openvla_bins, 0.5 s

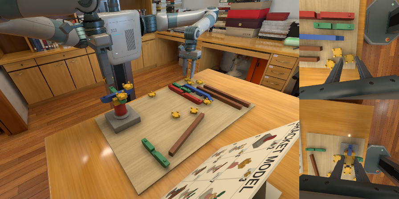R -163 -81 568, 8 82 56, -54 -44 72, 34. L 258 -166 974, 7 83 56, -71 -35 61, 46. Base. Camera 1223, -7 -83 -56

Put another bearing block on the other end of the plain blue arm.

118 157 136 128 126 126 55 128 128 128 128 128 128 91 128 128 128
